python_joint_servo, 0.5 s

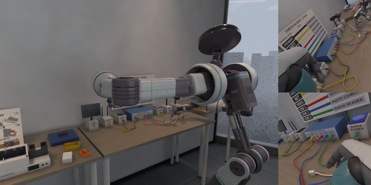R joints 35 52 -22 100 104 -52 6, 625 -228 870, -27 77 -57, 95 31 -4, 66, tips 22 -2 153, 21 115 156, 9 55 92. L joints 91 93 -70 107 -57 52 130, 595 492 1086, 14 -10 -98, -60 78 -17, 9, tips 24 -38 133, 26 -80 135, 9 -54 93. Torso joints 482. Base. Camera -558 1058 1425, 81 -56 -18, -57 -82 0
right.servo_j([0.613, 0.915, -0.386, 1.750, 1.822, -0.907, 0.109])
right.gripper.move(0.066)
right.move_thumb(0.022, -0.002, 0.153)
right.move_index(0.021, 0.115, 0.156)
right.move_middle(0.009, 0.055, 0.092)
left.servo_j([1.592, 1.620, -1.214, 1.862, -1.001, 0.912, 2.261])
left.gripper.move(0.009)
left.move_thumb(0.024, -0.038, 0.133)
left.move_index(0.026, -0.080, 0.135)
left.move_middle(0.009, -0.054, 0.093)
torso.move(0.482)
base.move(0.000, 0.000, 0.000)

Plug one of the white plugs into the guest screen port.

right.servo_j([0.612, 0.904, -0.394, 1.746, 1.812, -0.900, 0.105])
right.gripper.move(0.040)
right.move_thumb(0.022, 0.019, 0.153)
right.move_index(0.022, 0.100, 0.155)
right.move_middle(0.009, 0.055, 0.093)
left.move_thumb(0.024, -0.037, 0.133)
